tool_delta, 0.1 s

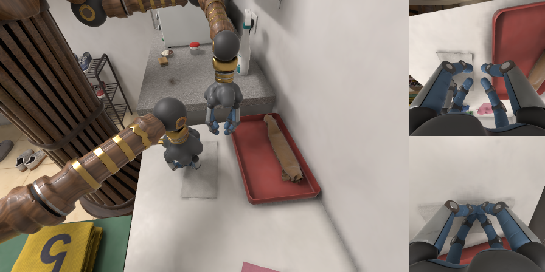R -88 571 403, 3 98 21, 73 -16 67, 1, tips 0 -11 175, 10 -1 174, 0 10 175, -10 -1 174. L 39 506 503, -4 97 -24, 73 19 66, 34, tips 0 27 179, 26 0 179, 0 -27 179, -26 0 179. Base. Camera 1419, -4 74 68, 100 5 0

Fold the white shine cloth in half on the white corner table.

R500501497500499500499t500494500i503501499m500503498r496501499 L500500500500500500499t500500500i500500500m500500500r500500500 B500500500
